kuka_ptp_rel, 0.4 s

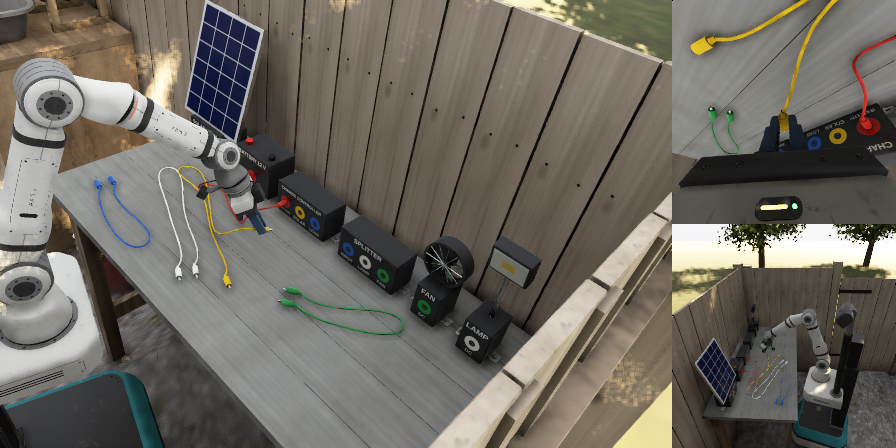R joints -3 15 115 -28 32 46, 588 -31 88, 36 -23 -90, 39 92 -8, 13. Torso joints 371. Base. Camera 166 -963 986, 43 63 -65, 87 -49 11

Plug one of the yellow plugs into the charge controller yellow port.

PTP_REL {A1 1.62, A2 3.74, A3 -3.61, A4 21.34, A5 -6.01, A6 -47.49}
GRIP(0.0)
